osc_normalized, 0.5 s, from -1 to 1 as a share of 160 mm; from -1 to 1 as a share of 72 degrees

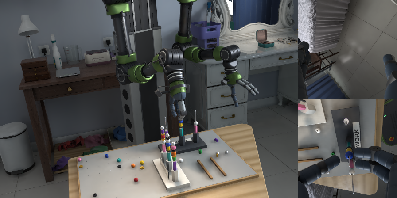R 499 -252 146, 0 -1 -100, -92 40 -1, 23, tips 0 -21 130, 12 19 130, -12 20 131. L 438 224 68, 66 0 -76, -75 6 -65, 126, tips 0 75 145, 12 -74 147, -12 -74 147. Base. Camera 1346 -957 670, -77 52 -37, 59 81 -9

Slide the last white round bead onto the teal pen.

[0.383, -0.287, -0.176, 0.004, 0.001, -0.234, 0.64, 0.000, 0.000, 0.000, 0.000, 0.000, 0.000, 0.000, 0.000, 0.000, 0.000, 0.000, 0.000, 0.000, 0.000, 0.000, -1.00, 0.000, 0.000, 0.000, 0.000, 0.000, 0.000, 0.000, 0.000, 0.000, 0.000, 0.000, 0.000]
